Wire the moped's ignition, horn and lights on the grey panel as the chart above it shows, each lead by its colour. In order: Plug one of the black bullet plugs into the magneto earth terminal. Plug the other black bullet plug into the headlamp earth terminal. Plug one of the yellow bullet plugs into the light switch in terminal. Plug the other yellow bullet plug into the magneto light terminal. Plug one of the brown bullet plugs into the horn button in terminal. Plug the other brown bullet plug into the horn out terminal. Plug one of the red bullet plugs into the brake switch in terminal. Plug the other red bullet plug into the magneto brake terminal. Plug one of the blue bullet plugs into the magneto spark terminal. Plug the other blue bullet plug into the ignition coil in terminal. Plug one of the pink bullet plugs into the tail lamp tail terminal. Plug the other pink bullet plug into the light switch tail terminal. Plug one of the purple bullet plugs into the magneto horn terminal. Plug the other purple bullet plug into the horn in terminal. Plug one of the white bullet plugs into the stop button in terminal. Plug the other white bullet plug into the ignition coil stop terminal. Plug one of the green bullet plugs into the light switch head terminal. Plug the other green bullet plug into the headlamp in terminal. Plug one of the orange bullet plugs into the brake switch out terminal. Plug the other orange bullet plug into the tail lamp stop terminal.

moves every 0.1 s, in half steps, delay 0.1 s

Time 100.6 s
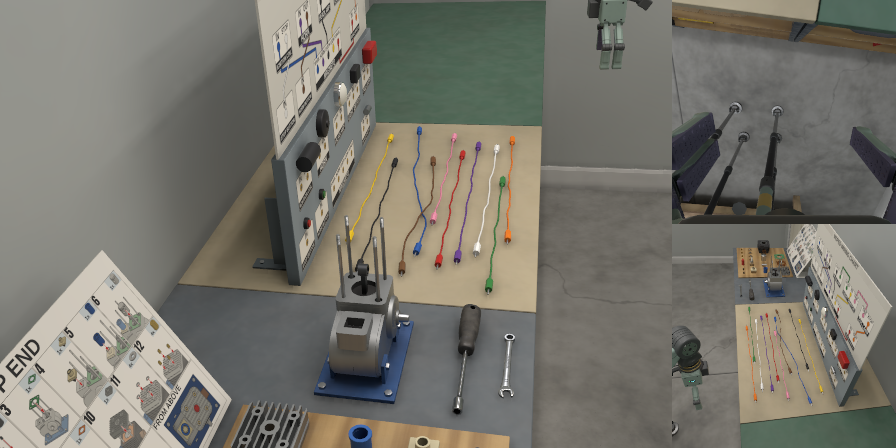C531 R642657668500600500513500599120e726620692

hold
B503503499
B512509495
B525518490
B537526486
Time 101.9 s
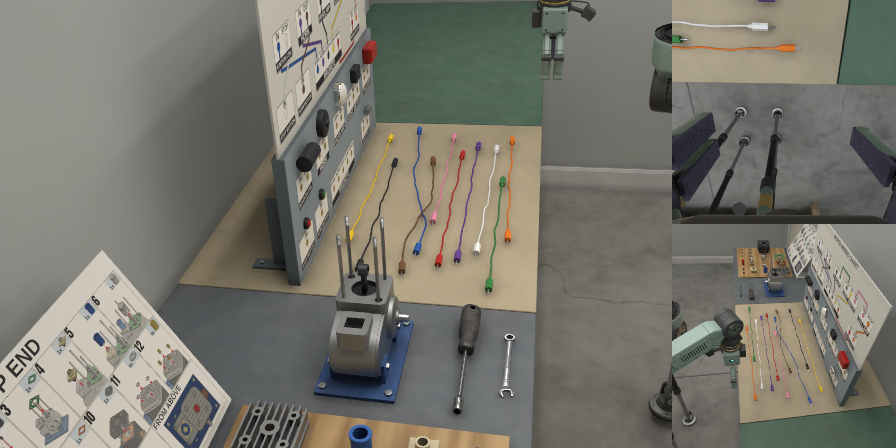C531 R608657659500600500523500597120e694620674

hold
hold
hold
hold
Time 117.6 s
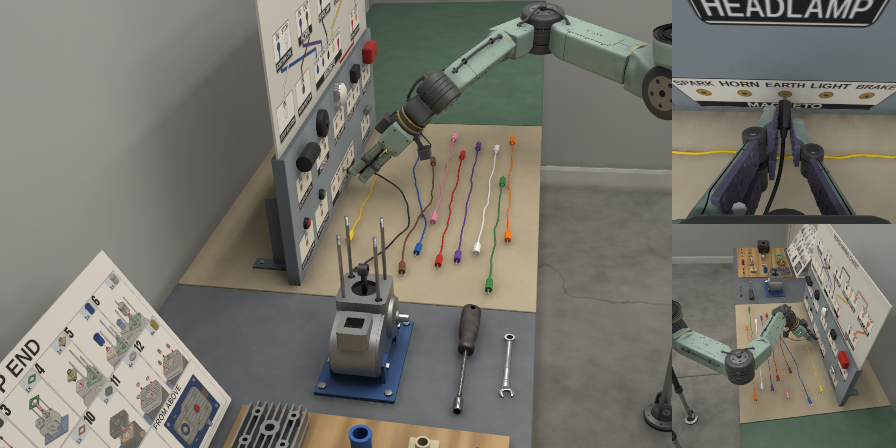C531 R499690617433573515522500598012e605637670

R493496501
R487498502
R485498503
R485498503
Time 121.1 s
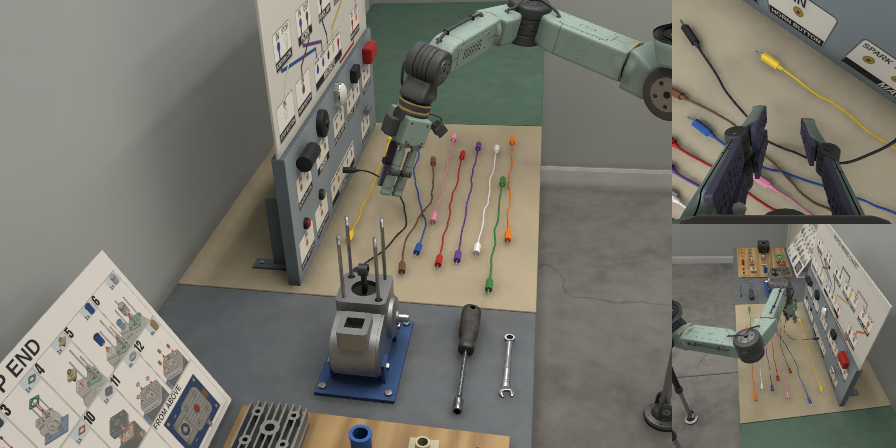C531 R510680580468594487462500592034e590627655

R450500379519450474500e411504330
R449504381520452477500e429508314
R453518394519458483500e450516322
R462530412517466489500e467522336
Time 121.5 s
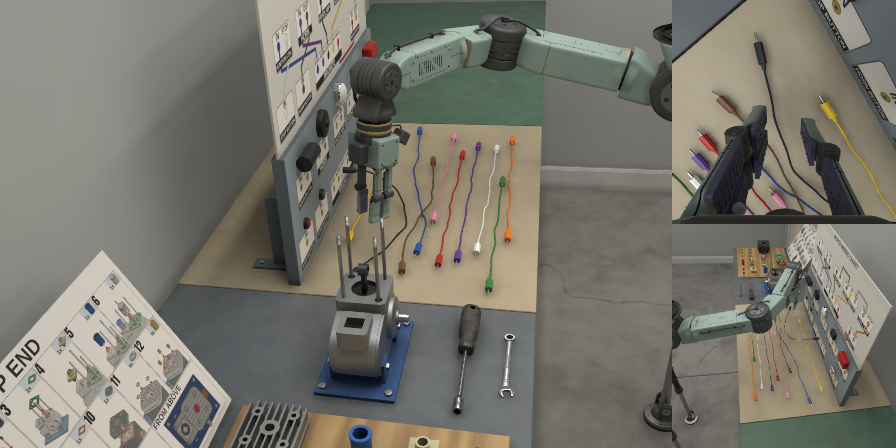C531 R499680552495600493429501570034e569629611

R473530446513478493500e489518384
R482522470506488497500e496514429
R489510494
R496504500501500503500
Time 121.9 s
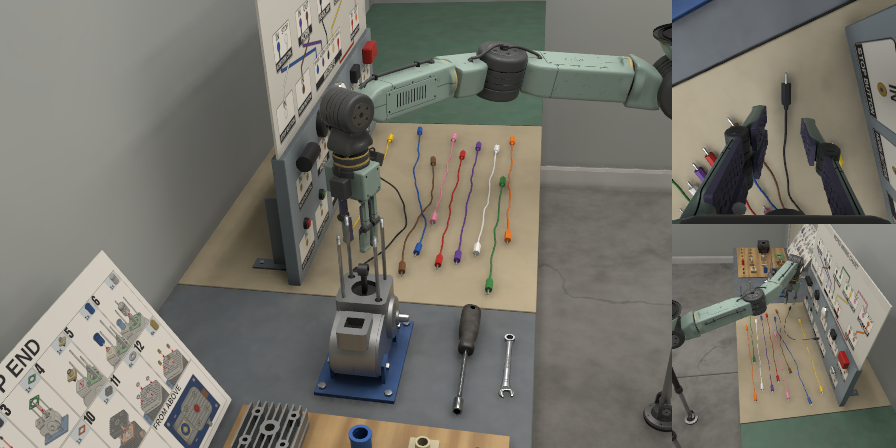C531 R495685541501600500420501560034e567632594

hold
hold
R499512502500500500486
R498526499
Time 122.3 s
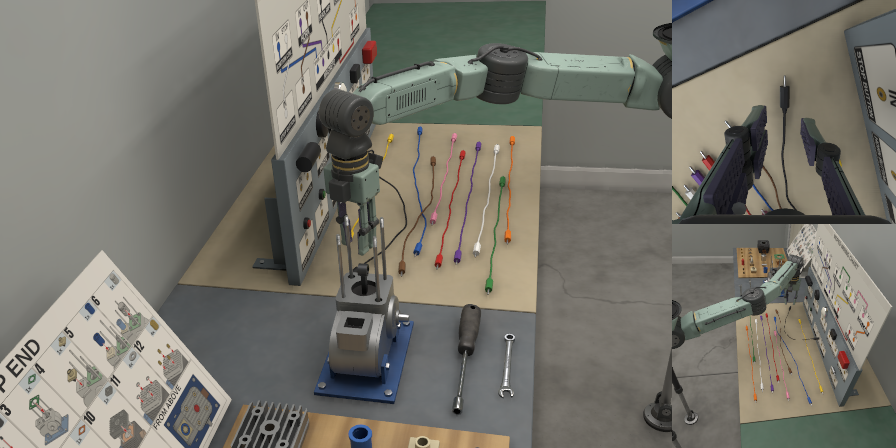C531 R494686541500600500420500559034e567633594

R498544499
R499554497
R500552500
R498540499
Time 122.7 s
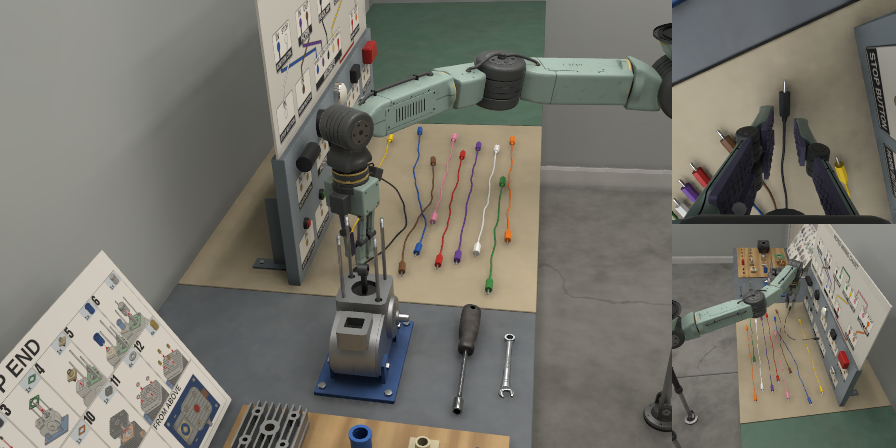C531 R494693541501600500419500559020e566637594

R500522500
R500512500
hold
hold
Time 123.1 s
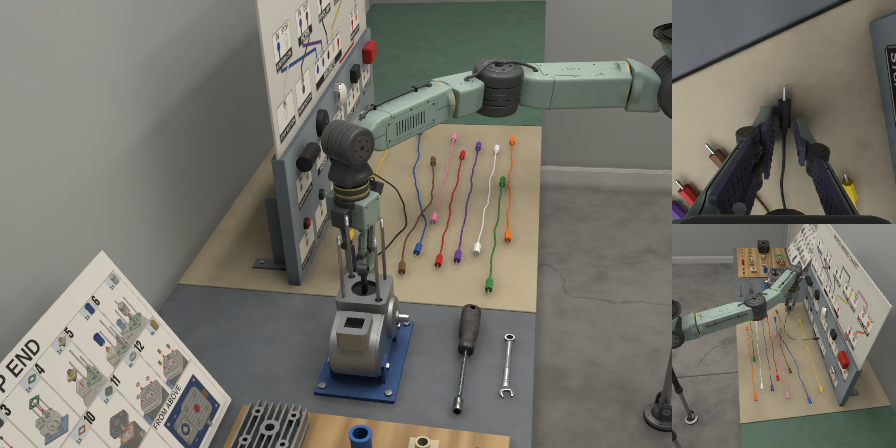C531 R494699541500600500420500559020e566640595

hold
R500500500502498501480
hold
R500500500500500500500
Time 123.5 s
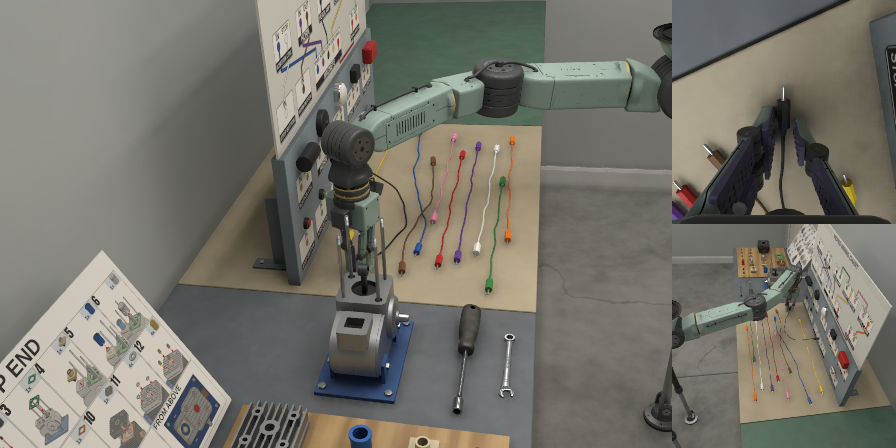C531 R494699541500600501419500559016e566640595

hold
R500500500
hold
hold
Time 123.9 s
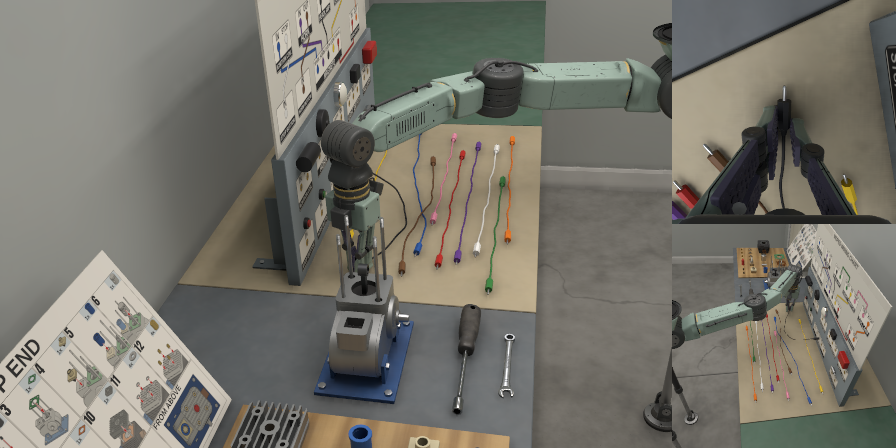C531 R494699541500600500419500559012e566640595

hold
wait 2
R500492500
R500482500
R500460500499502502500
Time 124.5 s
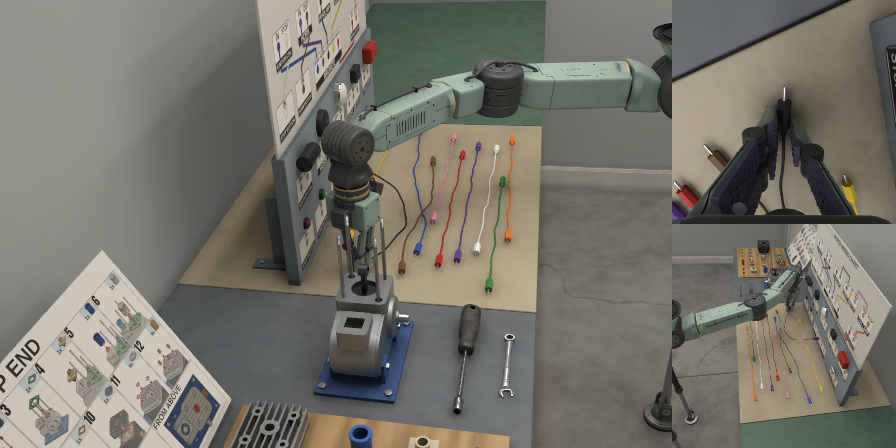C531 R494699541500600500419500559012e566640595

R503442504496508503500e505466516
R510428531492522507500e510454569
R521426562486536513500e516454623
R533440594482546515500e534460665
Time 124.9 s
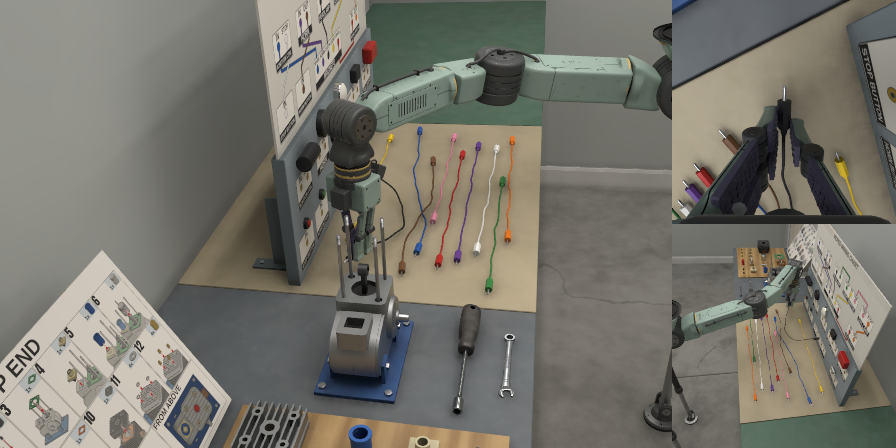C531 R495688543497600498424499564012e567633600

R540458609481550517500e550468669
R543468617485552519500e568472663
R543470620486554522500e580472649
R543470620489552524500e587472628
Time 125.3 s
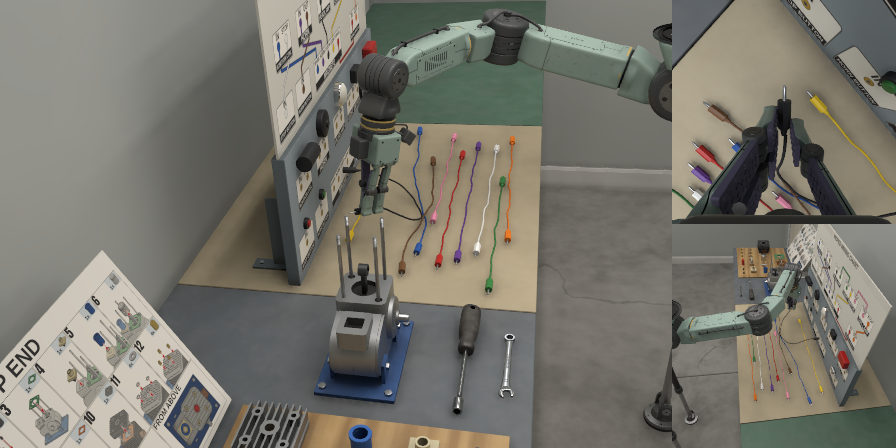C531 R502678564481598490450499587012e577626634

R542470622492552523500e595472614
R541470621494552524500e596470594
R534470620495554525500e596468578
R510472611498550524500e569490554
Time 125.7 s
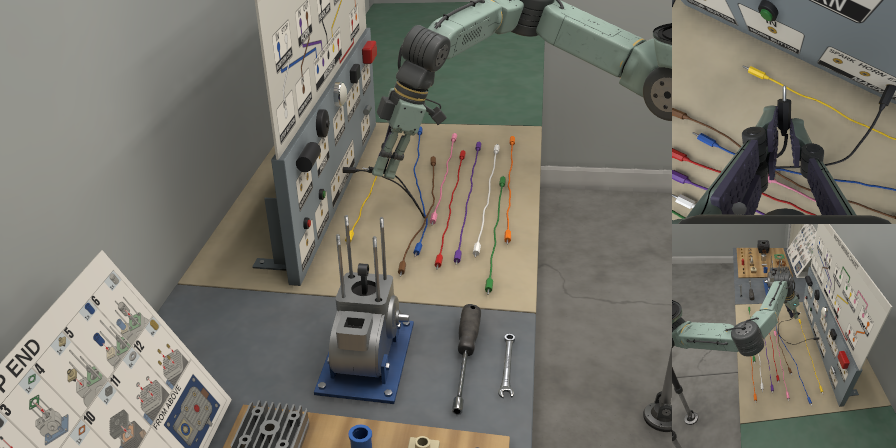C531 R511672589461592495486500599012e596620658

R481472601501548523500e536510534
R455480569502536517500
R443486542503524511500
R452492517503512506500
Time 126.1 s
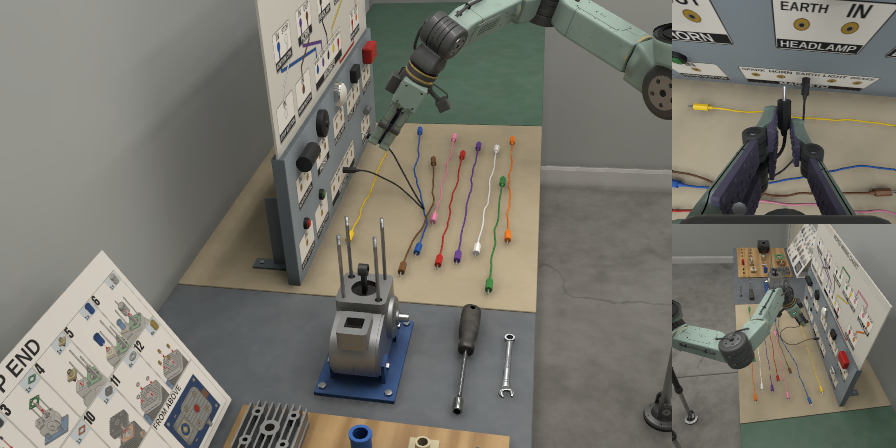C531 R509666609447585509518501598012e605620666

R471496507503506504500
R487498502
hold
R498500499500500500500
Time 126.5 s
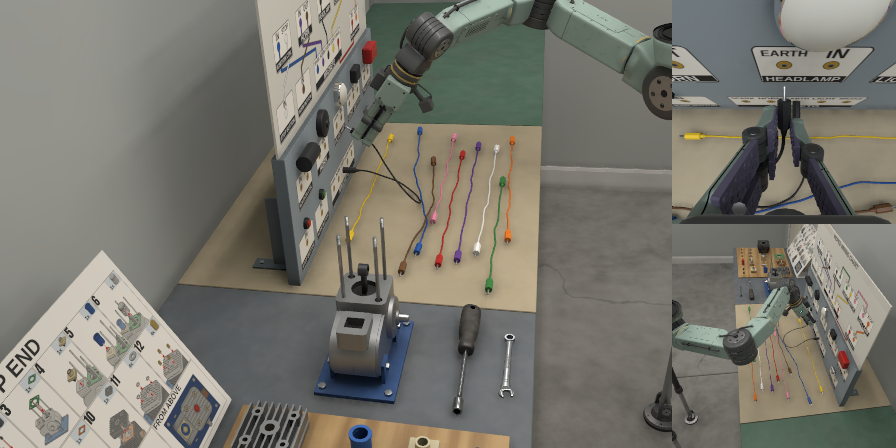C531 R502665611446583514524500597012e602620664

hold
hold
R489498503
R477498505
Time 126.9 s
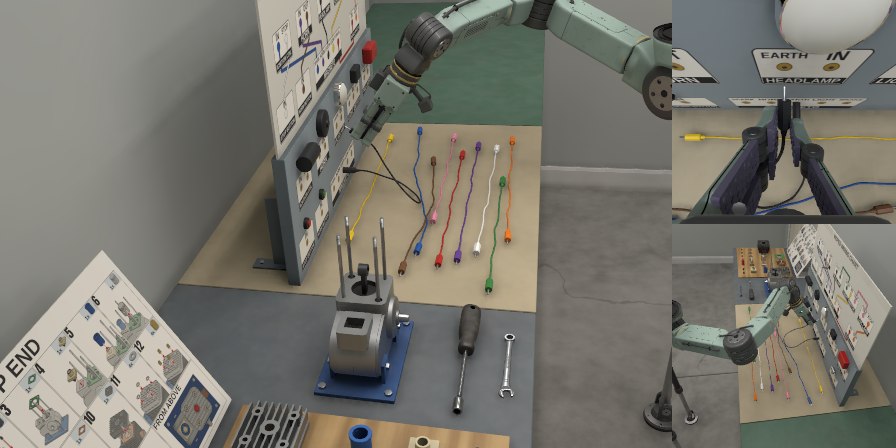C531 R502665611446583514524500597012e602620663

R475498504
R482500504
R487500502
R492500502
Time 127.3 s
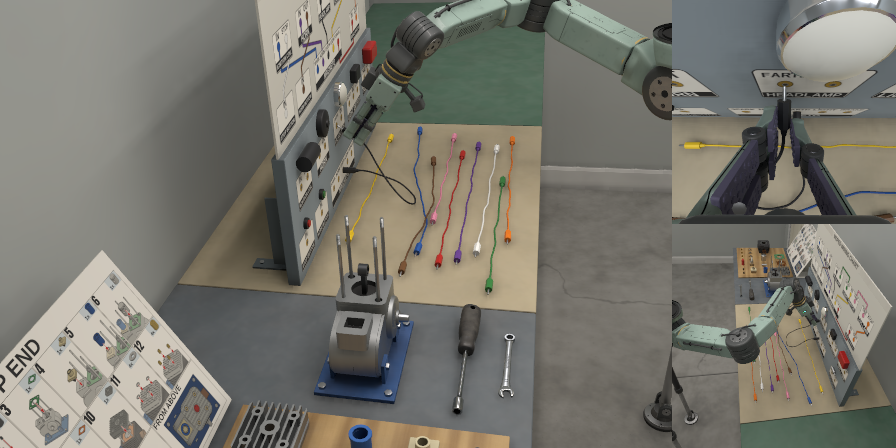C531 R497665612446583514524500597012e599621662

R495498502501500503500
R497494501500500504500
R502488501501498510500e512492507
R504484500502498513500e518488510
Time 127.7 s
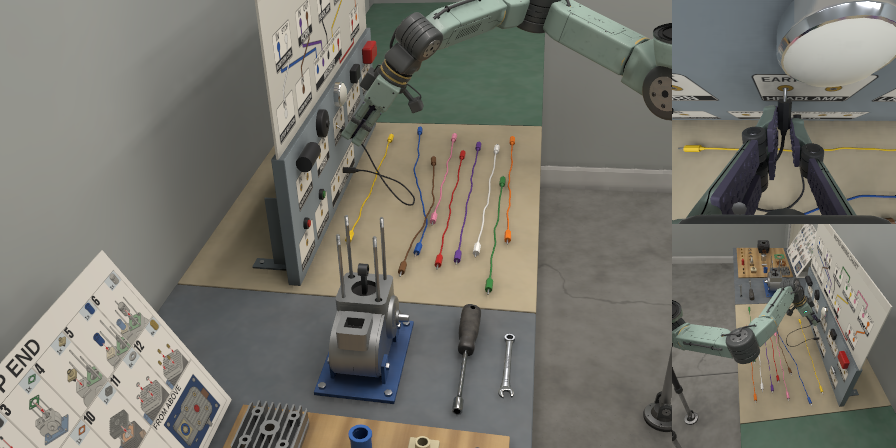C531 R497665612445582514524500597012e599621662

R504480500505498516500
R504476500504498518500
R499478502504498518500
R496480503503498515500
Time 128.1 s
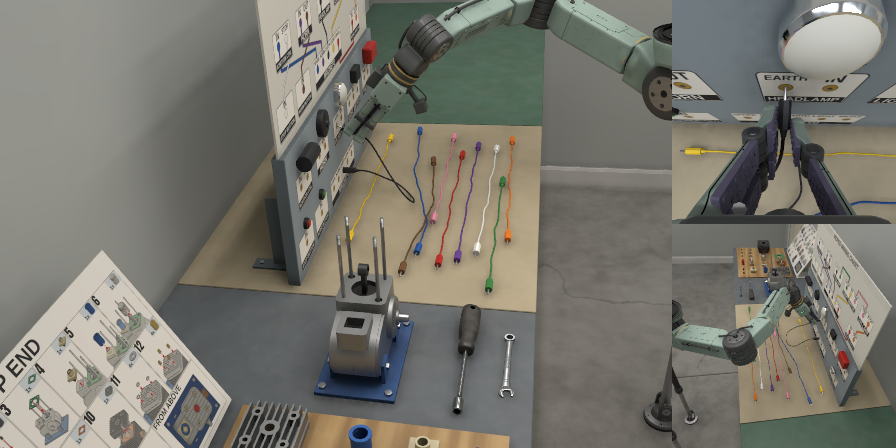C531 R498663612438577514522500597012e603620664

R495486502502498513500
hold
hold
hold
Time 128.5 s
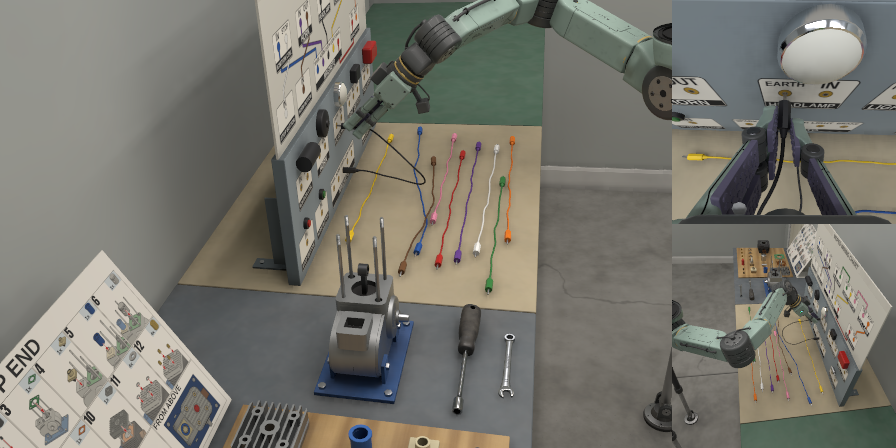C531 R498661612433572515522500598012e605620666

hold
hold
hold
hold
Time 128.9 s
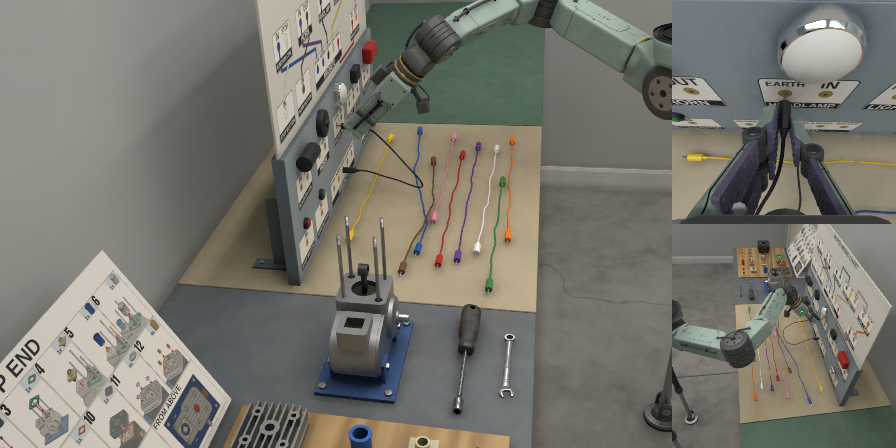C531 R498661612433572515522500598012e605620666

hold
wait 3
R492496502
R486498504
R482498504
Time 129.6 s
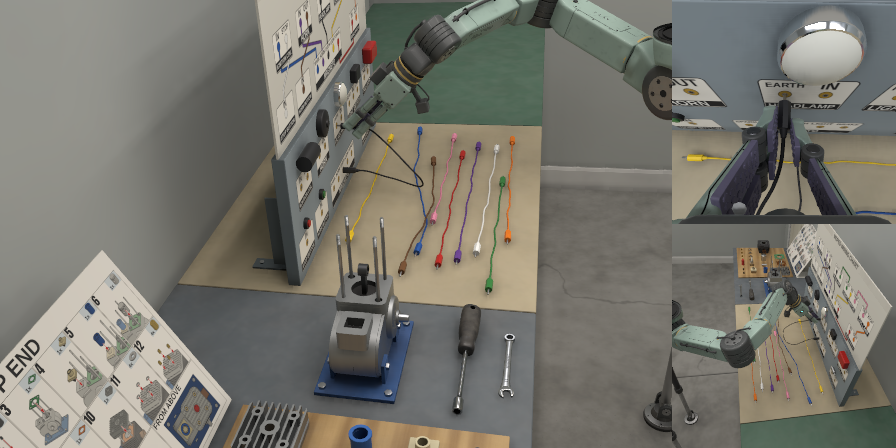C531 R497661612433572515521500598012e604620665

R484500505
R481500505
R479502505
hold
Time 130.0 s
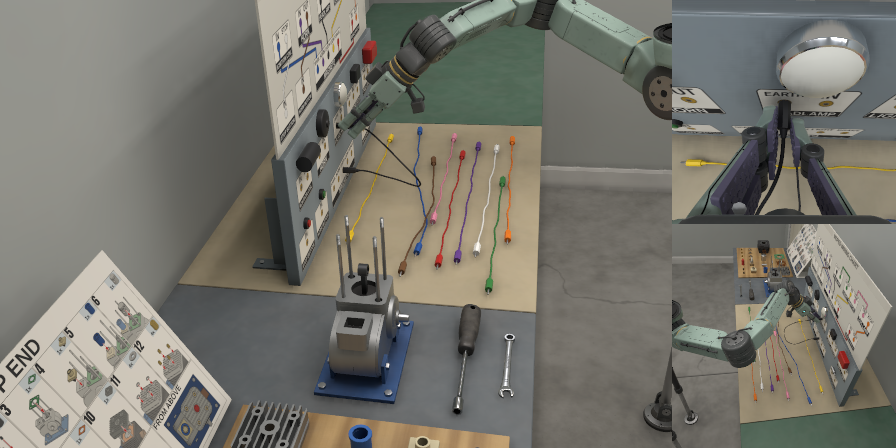C531 R496661613433572515521500598012e603621665

hold
R495500502501500503500e503494499
R500500500e506492501
R502500501
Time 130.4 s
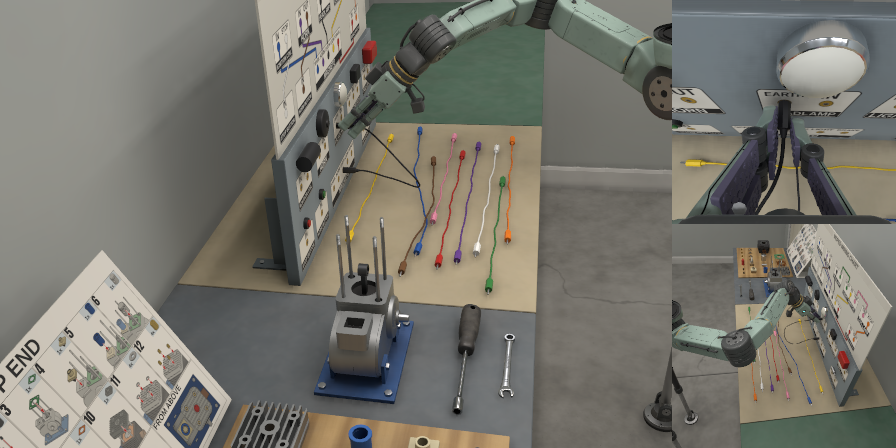C531 R496661613433572515522500598012e603620665

hold
R500498500
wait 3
R500498500500500500510
hold
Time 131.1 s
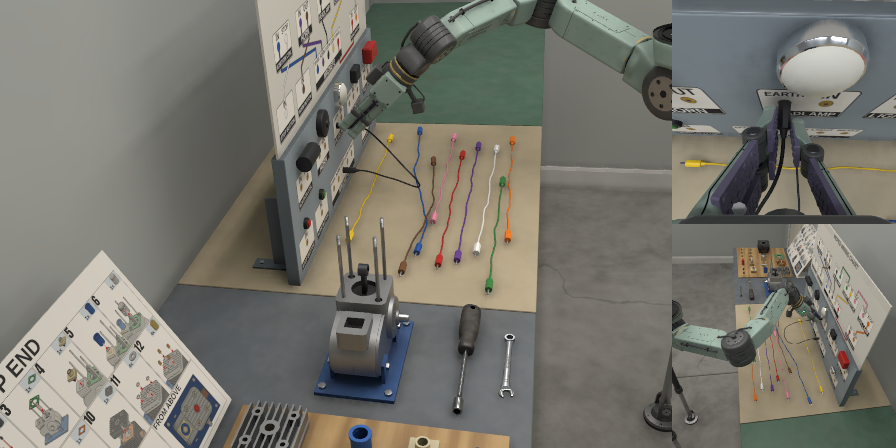C531 R496661613432572515522500598012e604620665

hold
hold
R504500500
R510496499
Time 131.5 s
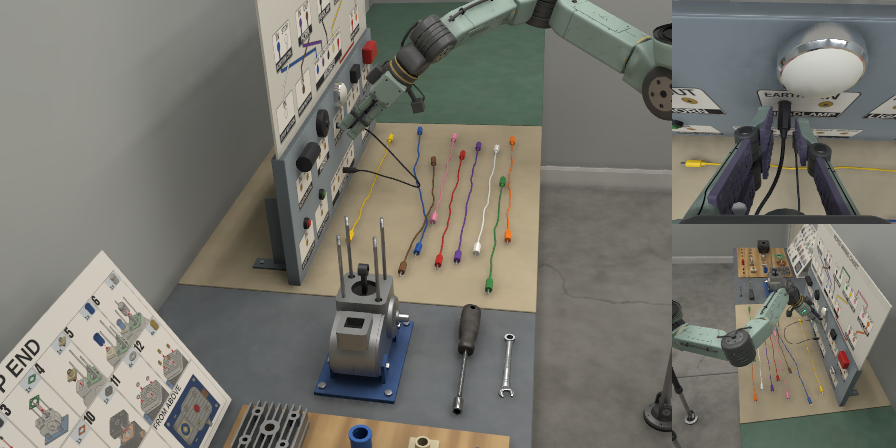C531 R496660613432572515522500598022e604620665

R523490495
R543482489498504499500
R566476484498512495500e514492508
R583474482496520491500e508492502
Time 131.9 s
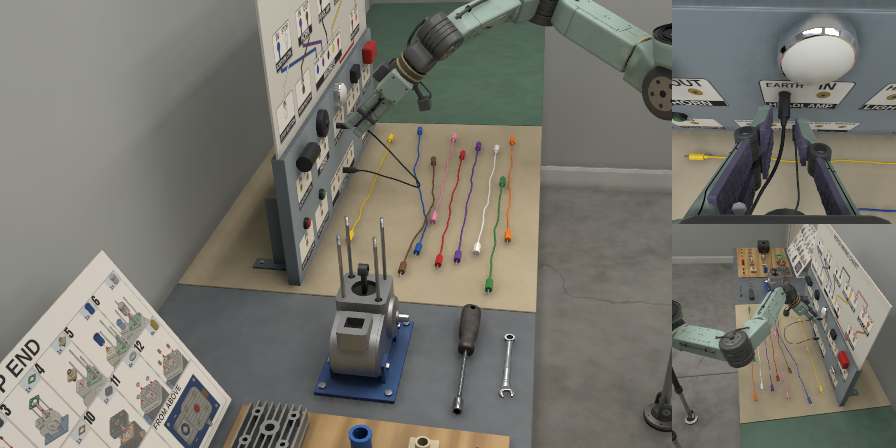C531 R500659612432572515522501597022e606618666

R589482492493534484512e504486497
R583496519487548479500e506480494
R568514551481558476500e507488499
R541530580479562477500e510506510
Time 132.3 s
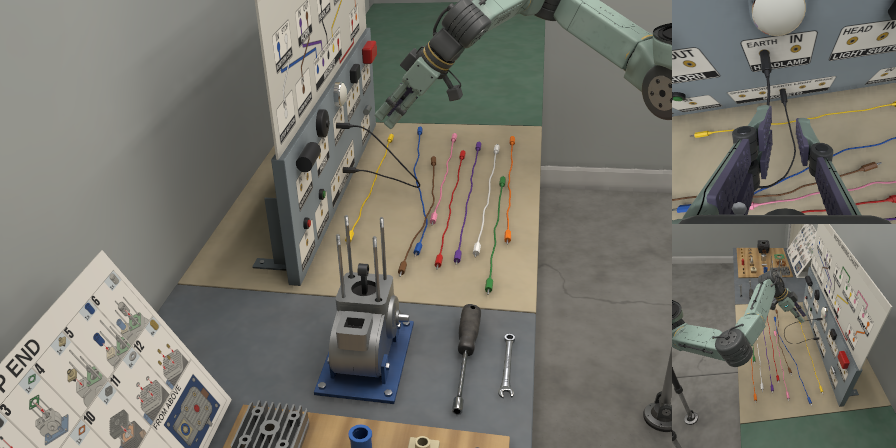C531 R518655611444579525544503590027e608616666

R523542599476564478500e513522518
R513546605474562481500e515532522
R510544606474560485500e520534525
R510546611473562487500e524536527
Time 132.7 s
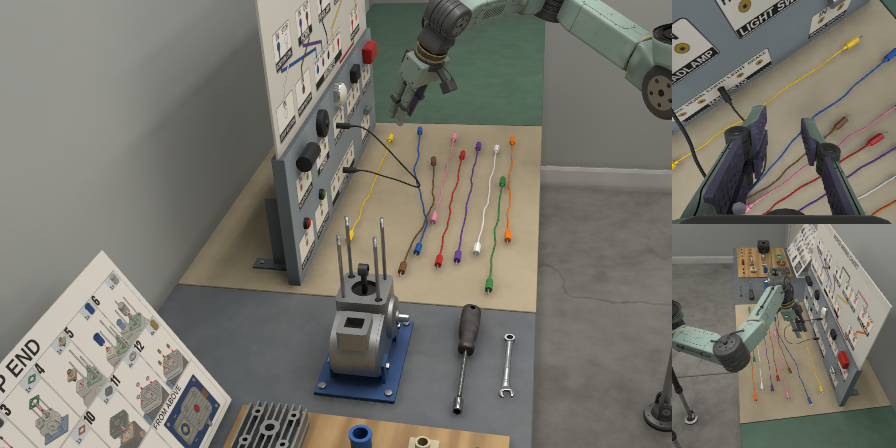C531 R524662629469590529578507562034e611619670

R509546608471560491500e524542527
R509546608471560495500e530544528
R505548608470558500500e531544526
R496548607473556503500e529544523
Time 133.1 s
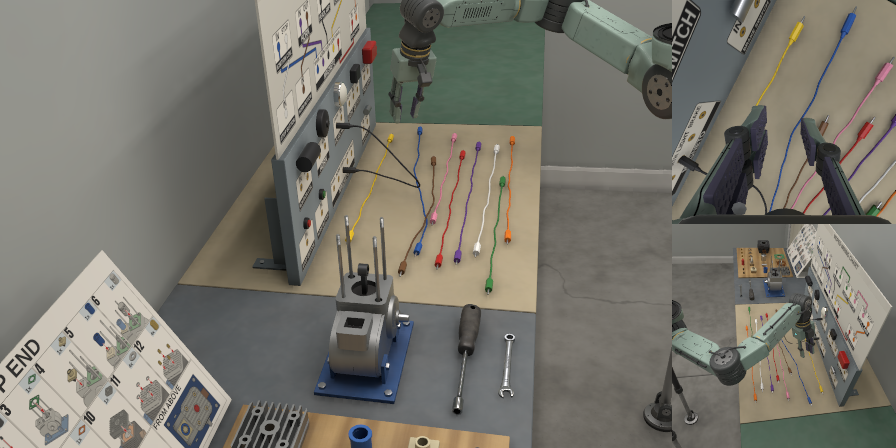C531 R526672651486597519597510522034e616628675

R483550600475550504500e515546515
R472548587481540505500e497542505
R471538564488528505500e491532500
R479526539495516504500e492516498
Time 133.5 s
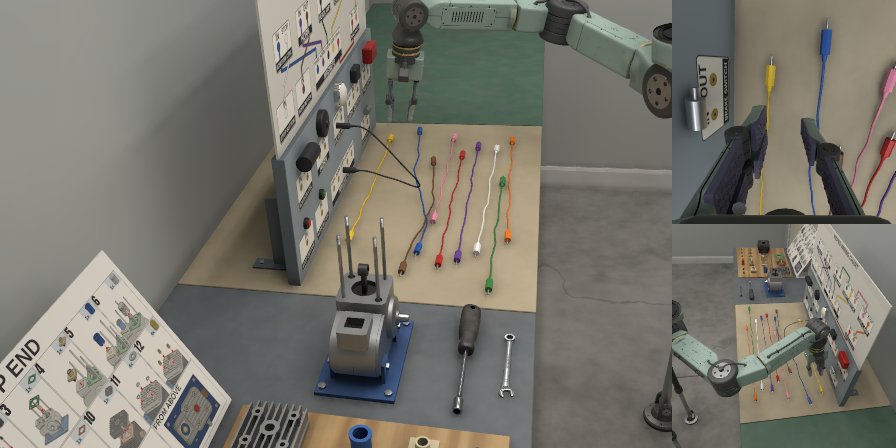C531 R523682672488599505598512485034e619637678

R488512518498506504500
hold
hold
R498500499
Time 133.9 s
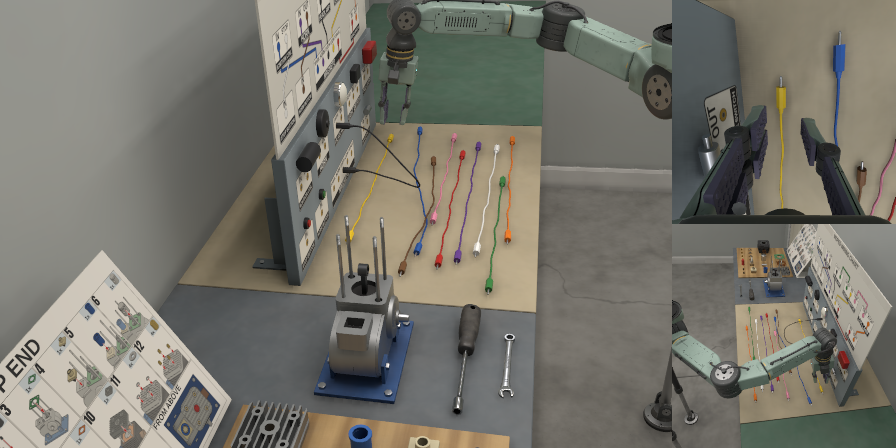C531 R520685677487599503596514477034e618639678

hold
R498506499500500500486
R497516501
R495534502500502500500
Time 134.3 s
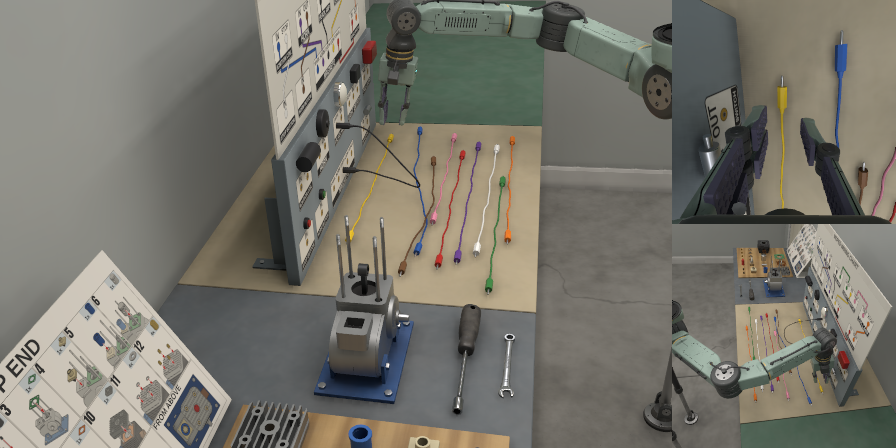C531 R520686677487599503596514477031e618639678

R492550502
R493556501
R493544501
R496532500
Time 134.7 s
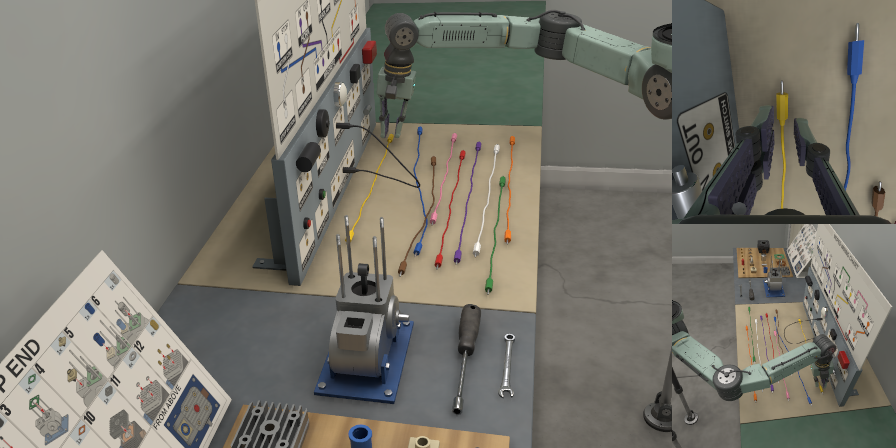C531 R518697678487599503596514476020e616646678

R497514501
R505506498
R519502495e516494509
R521502495499500497500
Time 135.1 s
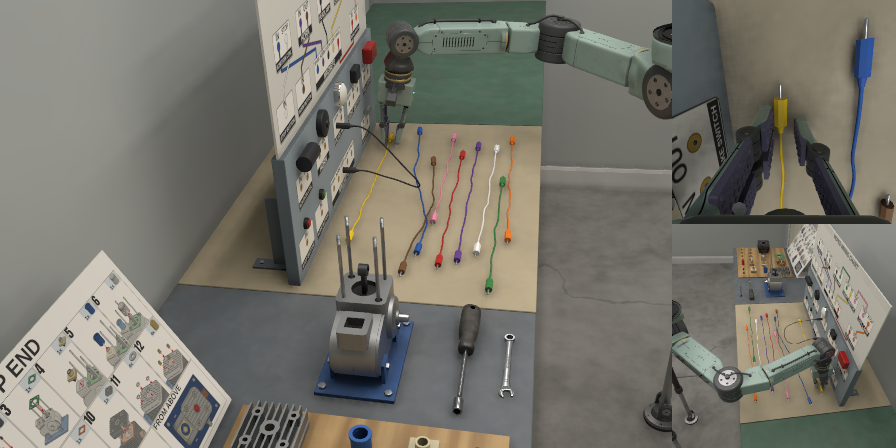C531 R520699677487599503596514476020e618646678

R513500498499500490500
R501502498498500487500
hold
R500500500
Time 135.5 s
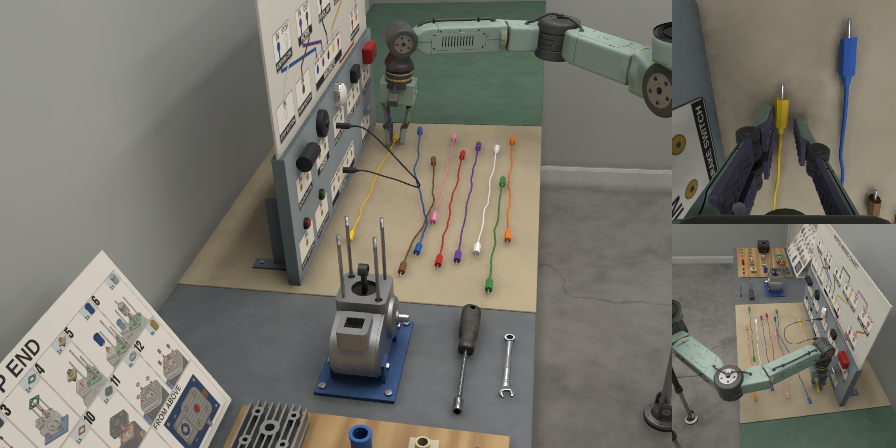C531 R521699677492600502597508476020e616645678

hold
R500500500500500500480
hold
R500500500
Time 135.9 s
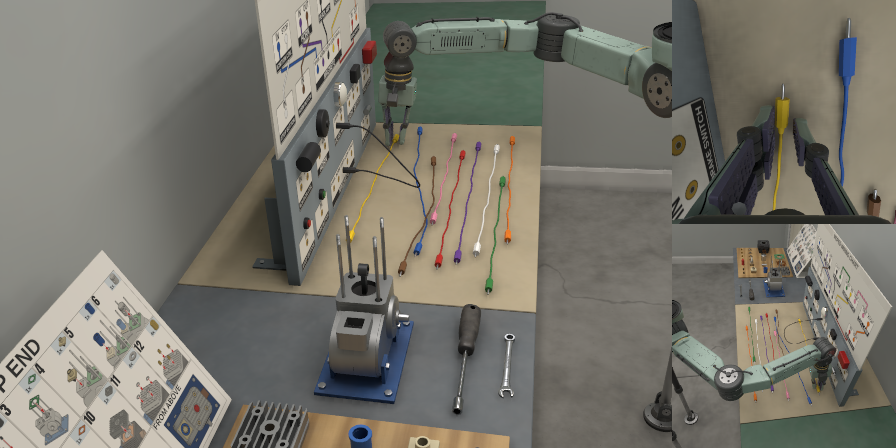C531 R521699677493600502597508476015e616645677

hold
hold
hold
hold
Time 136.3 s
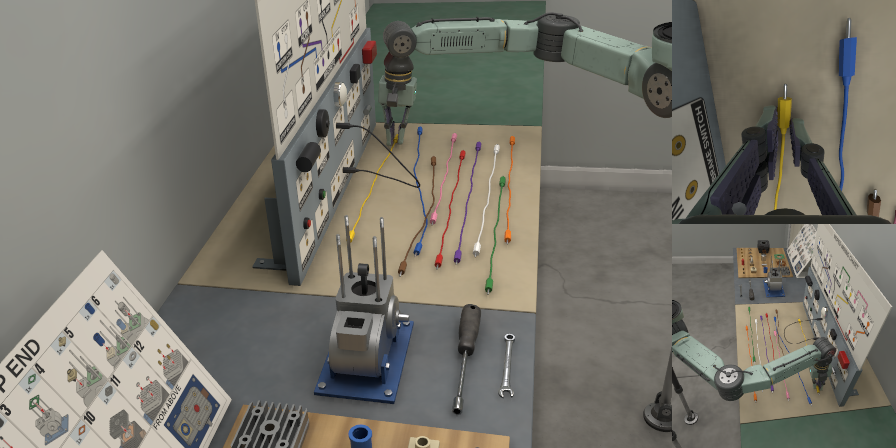C531 R521699677493600502597508476012e616645677

hold
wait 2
R500492500
R502480501
R507456499501496498500
